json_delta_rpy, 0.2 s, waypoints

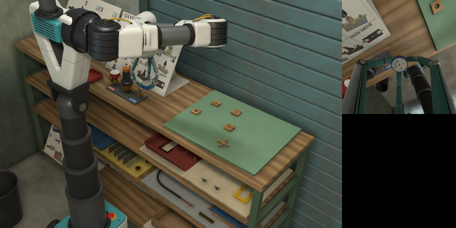R 411 -7 965, 0 0 -100, -88 -47 0, 44, tips 0 -27 199, 25 15 199, -25 14 199. Base. Camera -761 -1120 1971, 62 52 -59, 64 -77 1

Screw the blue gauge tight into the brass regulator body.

{"arm": {"position": {"x": 10.0, "y": 54.9, "z": -1.0}, "rotation": {"roll": 0.5, "pitch": -0.1, "yaw": 11.5}, "grip": 0.16, "thumb": {"thumb_x": 0.0, "thumb_y": 10.7, "thumb_z": -2.4}, "index": {"index_x": -14.2, "index_y": -8.7, "index_z": -3.5}, "middle": {"middle_x": 14.0, "middle_y": -8.4, "middle_z": -3.7}}, "base": {"forward": -0.1, "left": 0.0, "turn_left": 0.0}}
